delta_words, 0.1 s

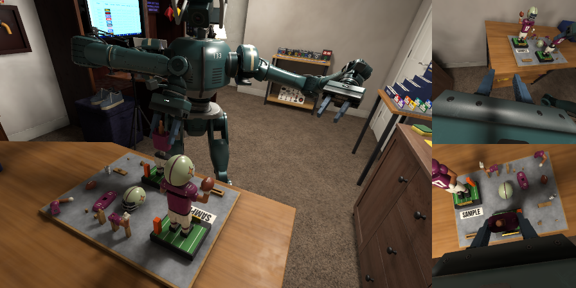R -135 327 563, -21 87 -46, -91 0 41, 54. L 363 244 619, -58 54 -61, -72 1 69, 40. Base. Camera 1306, 4 51 86, 100 -7 0

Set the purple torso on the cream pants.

R down 6 tipaway 0 close 10 L right 0
